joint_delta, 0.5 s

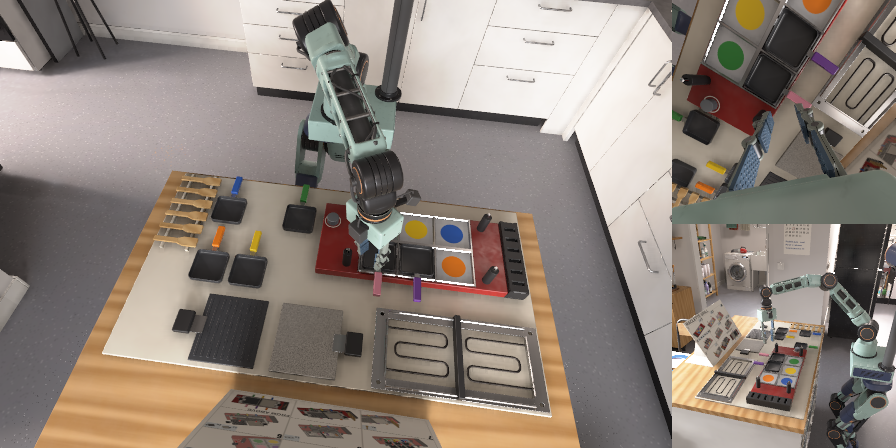R joints 12 43 41 69 -21 80 -113, 590 125 153, -8 7 -99, 67 74 0, 40. Torso joints 353. Base. Camera 1036 79 892, -57 -5 -82, -13 99 4

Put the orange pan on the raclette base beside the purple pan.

R617383409627591418782500 B500500500
